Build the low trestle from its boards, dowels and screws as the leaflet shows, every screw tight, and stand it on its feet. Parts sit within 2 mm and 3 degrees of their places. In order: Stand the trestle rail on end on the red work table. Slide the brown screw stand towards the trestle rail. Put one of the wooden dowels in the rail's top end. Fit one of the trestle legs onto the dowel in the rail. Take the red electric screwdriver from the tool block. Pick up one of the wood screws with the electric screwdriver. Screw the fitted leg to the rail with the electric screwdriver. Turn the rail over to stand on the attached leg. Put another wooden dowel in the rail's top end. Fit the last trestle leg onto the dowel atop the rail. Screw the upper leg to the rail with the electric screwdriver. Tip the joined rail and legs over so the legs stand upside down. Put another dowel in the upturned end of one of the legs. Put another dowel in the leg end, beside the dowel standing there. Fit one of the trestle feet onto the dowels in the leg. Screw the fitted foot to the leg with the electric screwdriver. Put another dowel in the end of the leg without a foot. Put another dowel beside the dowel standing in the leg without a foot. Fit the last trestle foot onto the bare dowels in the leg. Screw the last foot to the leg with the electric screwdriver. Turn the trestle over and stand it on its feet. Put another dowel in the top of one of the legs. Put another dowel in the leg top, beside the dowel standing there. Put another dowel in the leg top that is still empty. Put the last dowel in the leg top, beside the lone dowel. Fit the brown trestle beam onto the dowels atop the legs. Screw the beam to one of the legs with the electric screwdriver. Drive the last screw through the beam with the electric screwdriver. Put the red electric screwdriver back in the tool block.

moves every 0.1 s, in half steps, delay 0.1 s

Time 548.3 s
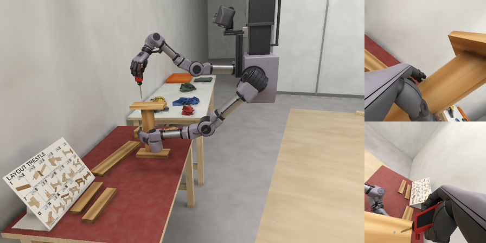C520 R427560640485599503445494416031t494521621i522564624m505571625r486579622l468566609e511558659 L431651639519499598598500481096t515512623i526395625m505394626r484394621l460399604e520624573

L502500512
hold
hold
hold
Lt500493501i499505501m500503500r500504500l501503502
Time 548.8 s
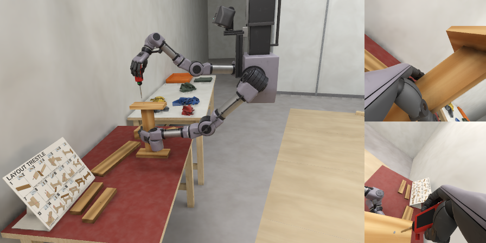C520 R427560640485599503445494416031t494521621i522564624m505571625r486579622l468566609e511558659 L431651642519500598598500481096t515512623i526395625m505394626r484394621l460399604e521625575

Lt500491501i499507501m500505500r501506500l501504502
Lt499492501i499506501
Lt499494500i500505500m500504500r501506500l500502501
Lt500495500i500504500m500504500r501506500
Lt500495500i500503500m500504500r501506500l500502501
Lt500495500i500504500m500504500r501506500l501503501
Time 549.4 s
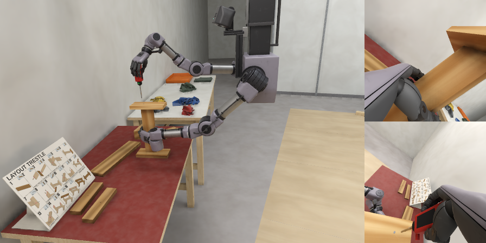C520 R427560640485599503445494416031t494521621i522564624m505571625r486579622l468566609e511558659 L431651642519500598598500481082t515500624i525405626m505401626r485403621l461403606e521625575

Lt500499500m500504500r501506500l501504502
Li500499500m500504500r500501500l500499499
Lm500505500l499497499
Lt500499500m500505500
Lm500505500
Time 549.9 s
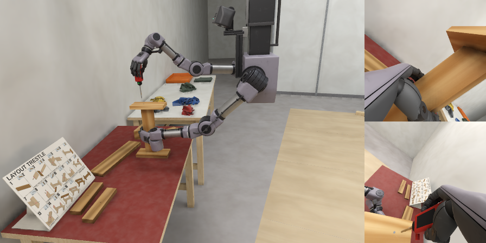C520 R427560640485599503445494416031t494521621i522564624m505571625r486579622l468566609e511558659 L431651642519500598598500481078t515500624i525406626m505407626r485407621l462404606e521625575

Lt501481501i499509501r500503501l500499500
Lt502461496i499519501m500508499r500506501l500501500
Lt504447488i498526499m500513498r501508500l500503501
Lm500514498l500504502
Li498526498m500515498l500504502
Lr501509500l500503501
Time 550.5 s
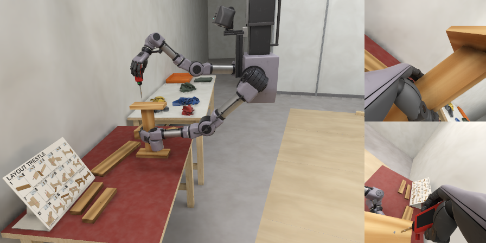C520 R427560640485599503445494416031t494521621i522564624m505571625r486579622l468566609e511558659 L431651642519500598598500481072t515496625i525408626m505409625r485407621l462405607e521625575

Rt517546483i498478490r502492499 Ll500502501
Rr502492499 L497500499t504449488i498525499m500514498l500503501
Rr502492499
Rr502492499 Li498525499l499501500
R499498509500502500500r502492499 Li498525499l500502501
R496498525500508500500r502492499 Li498525499l501508503
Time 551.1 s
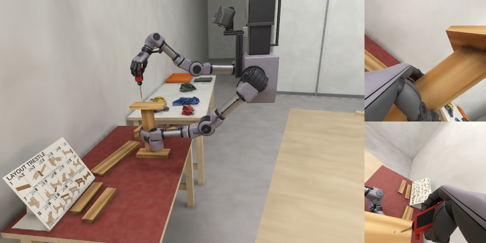C520 R427560640485599503445494416032t494521621i522564624m505571625r486579622l468566609e511558659 L431651642519500598598500481072t515496624i525409626m505410625r485407621l462405607e521624575

R494498549500514500500r502492499
R495498568500518500500r502492499l501500500 Li498525499l499501500
R493498581500522500500r502492499l501500500 L498488501
R492496584500524500500r502492499l501500500 L498468501i498525499l498499500
R493498581500524500500r502492499l501500500 L500444494498496501500l500508503
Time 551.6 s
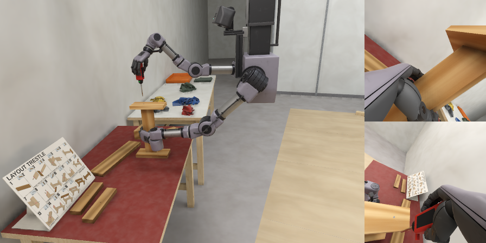C520 R426561655486599504434494425032t494521621i522564624m505571625r486579622l468566609e510561664 L431650642519500598598500481071t513495624i525409626m505410625r485407621l462405606e521625575

R492496573501520502500r502492499l501500500 L503426480492492503500
R494498555503516501500r502492499l501500500 L515438459485488505500t507449488i498525499l498499500
R496496536503510501500r502492499l501500500 L526464437479482506500i498525499l498499500
R498498518500506500500r502492499l501500500 L531488427475478507500l498499500
R498498507r502492499l501500500 L533494426475476507500t507450488i498525499l498501500
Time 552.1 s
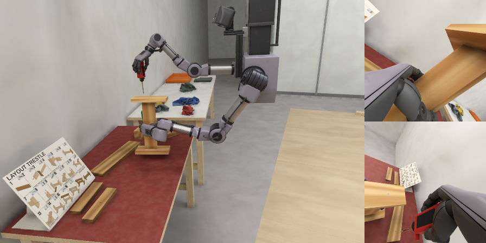C520 R424560670487599507424494436032t494521621i522564624m505571625r486579622l468566609e510562672 L435639632508513599600501492071t513495624i525409626m505410625r485407621l461403606e535636574

Rr502492499l501500500 L533492426475476507500l499502501
R498496501r502492499l501500500 L535492426473476508500l498499500
Rr502492499l501500500 L536492428473476508500t508450488i498526499l498499499
Rm500482493r502492499l501500500 L536492428474476505500i498526499l498503501
Rr502492499l501500500 L538492427474476505500i498526499l499503501
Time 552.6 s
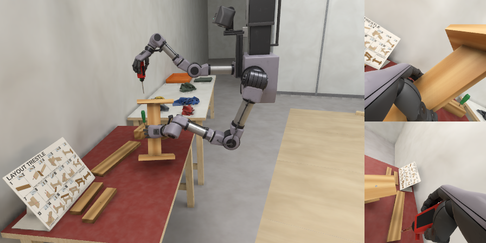C520 R425561670487599506423494436032t494521621i522564624m505571625r486579622l468566609e510562672 L444639612485536592599507513071t514495624i525408626m505410625r485407621l461403606e553645571

Rr502492499l501500500 L538492427472476506500i498526499l498503501
Rr502492499l501500500 L538492429470476506500i498526499l498503501
Rr502492499l501500500 L536492430472476506500i498526499l498503501
Rt516546483r502492499l501500500 L536492430472474506500t504449488i498526499l498503501
Rr502492499l501500500 L536492430472476506500i498526499l498502501
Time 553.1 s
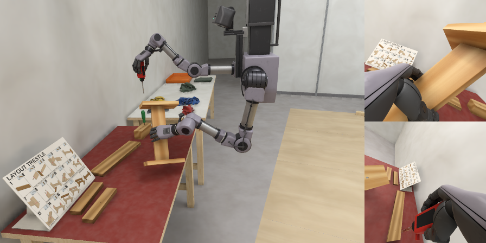C520 R425561670487599506423494436032t494521621i522564624m505571625r486579622l468566609e510562672 L453639592464555575593517532071t517495624i525408626m505411625r485408621l462406607e568649568

Rr502492499l501500500 L537492431472476506500i498526499l498502501
Rr502492499l501500500 L538492429470476506500i498526499l498501500
Rr502492499l501500500 L538494429472474504500i498526499l498501500
Rr502492499l501500500 L538492429472474504500t503449488i498526499m500512499l498502500
Rr502492499l501500500 L535492437474476503500i498526499l498502501
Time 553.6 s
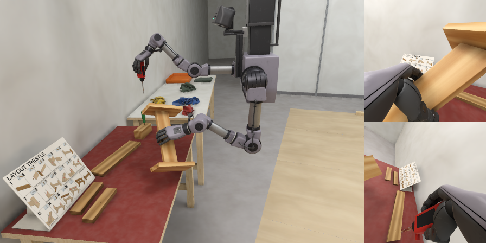C520 R425561670487599506423494436032t494521621i522563624m505571625r486579622l468566609e510562672 L463638574447568551583530547071t516495624i525409626m505411625r485408621l462406607e581650566

Rr502492499l501500500 L531492444476480504500i498526499l498502501
Rr502492499l501500500 L523496458480486503500i498526499l498502500
Rr502492499l501500500 L514496469485490501500i498526499l497501500
Rr502492499l501500500 L507496483492494501500i498526499l497499499
Rr502492499l501500500 Li498526499l499506502
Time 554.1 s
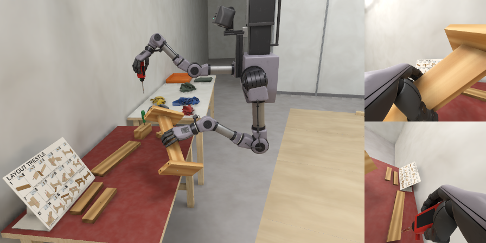C520 R425561670487599506423494436032t494521621i522563624m505571625r486579622l468566609e510562672 L470637561439573531575540552071t515495624i525408626m505411626r485407621l462405607e589650564

Rr502492499l501500500 Li498526499l499507503
Rr502492499l501500500 Li499526499l499506502
Rr502492499l501500500 Li499526499l498506502
Rr502492499l501500500 Li499526499l497501500
Rr502492499l501500500 Li499526499l497501500
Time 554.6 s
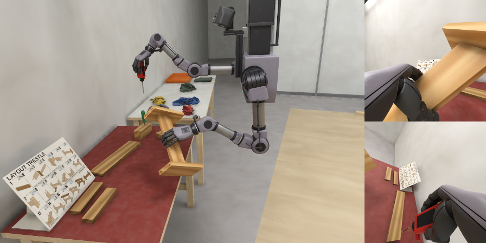C520 R424561670487599506423494436032t494521621i522563624m505571625r486579622l468566609e510562672 L470638561439573530575541553071t517496624i525409626m505411626r485408622l462407608e590650564

R497496499r502492499l501500500 Lt502449487i499526499l497501500
Rr502492499l501500500 Li499526499l497501500
Rr502492499l501500500 Li499526499l497501500
Rr502492499l501500500 Li499526499l497501500
Rr502492499l501500500 Li499526499l497501500
Rr502492499l501500500 Li499526499l497501500
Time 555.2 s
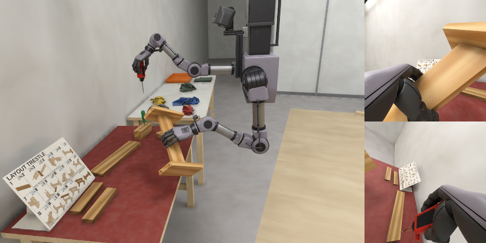C520 R424560670487599506423494436032t494521621i522563624m505571625r486579622l468566609e510562672 L470638561439573530575541552071t516496624i525409626m505411626r485408622l462406607e590650564

Rr502492499l501500500 Li499526499l496501500
Rr502492499l501500500 Li499526499l496501500 B500500499
Rr502492499l501500500 Li499526499l496501500 B501499490
Rr502492499l501500500 Lt502449488i499526499l496501500 B501497474
Rr502492499l501500500 Li499526499l496501500 B502495455
Rr502492499l501500500 Li499526499l496501500 B503494442
Rr502492499l501500500 Li499526499l496501500 B504493436
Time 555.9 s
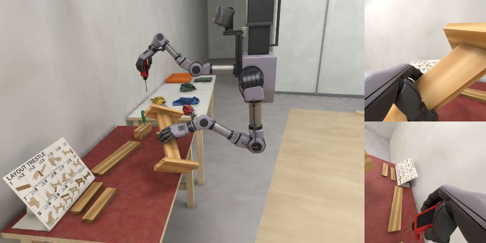C520 R429560687488599508418494443032t494521621i522563624m505571625r486579622l468566609e513562679 L465638574442573535579541546071t515496624i525409626m505411626r485408621l462405607e586650565

Rr502492499l501500500 Li499526499l496501500 B503493437
Rr502492499l501500500 Li499526499l496501500 B502494446
Rr502492499l501500500 Li499526499l496501500 B502496460
Rr502492499l501500500 Li499526499l496501500 B501498479
Rr502492499l501500500 Li499526499l496501500 B501499488
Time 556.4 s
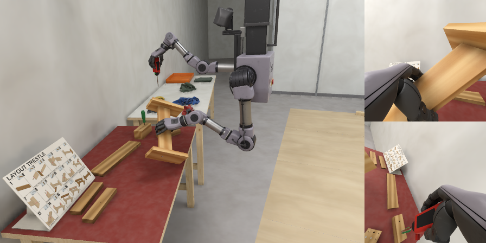C520 R445560721489599510409494460032t494521621i522563624m505571625r486579622l468566609e527562698 L458638603449573545586541530071t515496624i525409626m505411626r485408621l462405607e575650573

Rr502492499l501500500 Li499526499l496501500 B502499480
Rr502492499l501500500 Li499526499l496501500 B503497462
Rr502492499l501500500 Li499526499l495501500 B504495445
Rr502492499l501500500 Li499526499l495500500 B505494436
Rr502492499l501500500 Lt504449488i499526499l495500500 B505495436
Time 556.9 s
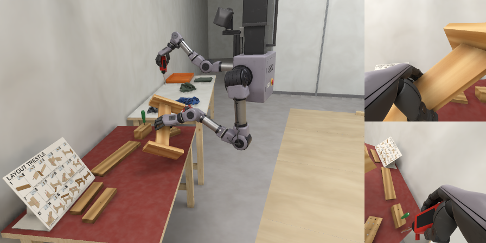C520 R457560741490599511404494472032t494521621i522563624m505571625r486579622l468566609e535562707 L456638622455573551589541519070t514495624i525409626m505411626r485408621l462405607e569650577

Ri498477490r502492499l501500500 Li499526499l495500499 B504495442
Rr502492499l501500500 Li499526499l495499499 B503496456
Rr502492499l501500500 Li499526499l495497498 B502498476
Ri498478490r502492499l501500500 Li499526499l502510504 B501499487
Rr502492499l501500500 Li499526499l499498499 B502499482
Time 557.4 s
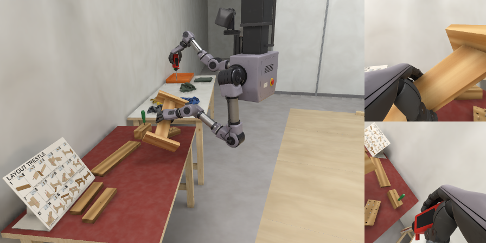C520 R477560764492599512401494487031t494521621i522563624m505571625r486579622l468566609e550562720 L458638647464573558591541505070t513495624i525409626m505411626r485407621l461401605e561650585

R500498500502500499500r502492499l501500500 Lt506449488i499526499l499498499 B504498465
Rr502492499l501500500 Lt506449488i499526499l499499499 B505497447
Rr502492499l501500500 Li499526499l499500500 B506496437
Rr502492499l501500500 Li499526499r500509500l499498499 B507495436
Rr502492499l501500500 Lt507450488i499526499r500509500l501509504 B506496443
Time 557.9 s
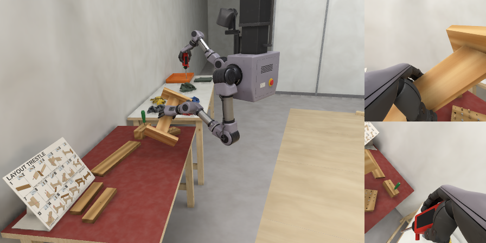C520 R500561783495599514400494503031t494521621i522563624m505571625r486579622l468566609e563562727 L462638671473573562591541490070t513495624i525409626m505411626r485407621l461402605e555650593

Rr502492499l501500500 Li499526499r500509500l499500500 B504497456
R497496499r502492499l501500500 Lt508450488i499526499r500509500l499500500 B502499475
Rr502492499l501500500 Li499526499m500511498r500509500l499501501
Rr502492499l501500500
Rr502492499l501500500 Li499526499r500509500l499501500
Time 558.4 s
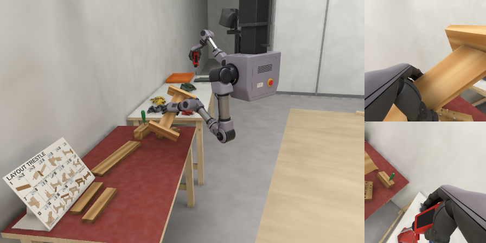C520 R517560795496599514401494514031t494521621i522563624m505571625r486579622l468566609e576562733 L467638687480573565589541480070t515495624i525409626m505412626r485408621l462404606e550650601

Rr502492499l501500500 Li499526499r500509500l499498499
Rr502492499l501500500 Li499526499r500509500l501508503
Rr502492499l501500500 Li499526499r500509500l502510504
Rr502492499l501500500 Li499526499r500509500l501507503
Rr502492499l501500500 Li499526499r500509500l500506502
